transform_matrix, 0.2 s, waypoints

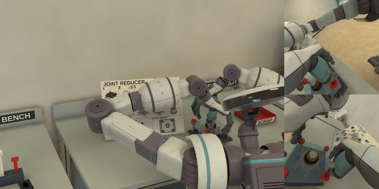R 666 11 128, 0 2 -100, 5 100 2, 31, tips 19 35 152, 34 86 155, 9 86 154. L 497 -6 128, 0 -2 -100, 5 100 -2, 32, tips 25 -33 153, 34 -86 154, 9 -86 154. Base. Camera -974 568 959, 91 -13 -39, -13 -99 2
right matrix: -0.999 0.046 -0.002 0.666 0.046 0.999 0.021 0.011 0.003 0.021 -1.000 0.128; gripper: 0.031; thumb: 0.019 0.035 0.152; index: 0.034 0.086 0.155; middle: 0.009 0.086 0.154
left matrix: -0.999 0.053 -0.001 0.497 0.053 0.998 -0.024 -0.006 0.000 -0.024 -1.000 0.128; gripper: 0.032; thumb: 0.025 -0.033 0.153; index: 0.034 -0.086 0.154; middle: 0.009 -0.086 0.154
base: 0.000 0.000 0.000

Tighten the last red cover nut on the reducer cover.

right matrix: -0.999 0.046 -0.001 0.673 0.046 0.999 0.022 0.004 0.002 0.022 -1.000 0.126; gripper: 0.042; thumb: 0.018 0.024 0.154; index: 0.034 0.087 0.155; middle: 0.009 0.086 0.155
left matrix: -0.999 0.052 -0.003 0.490 0.052 0.998 -0.025 0.001 0.001 -0.025 -1.000 0.127; gripper: 0.041; thumb: 0.023 -0.024 0.155; middle: 0.009 -0.086 0.155
